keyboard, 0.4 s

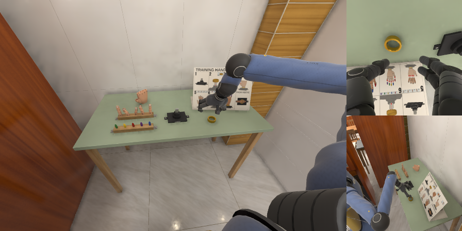R 227 470 631, -2 85 53, -99 -11 13, 75, tips 0 -49 176, 15 48 178, -15 48 178. Base. Head -18 39. Camera 562, 0 64 77, 100 0 0

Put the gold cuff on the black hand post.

> d26 f14 s1 e5
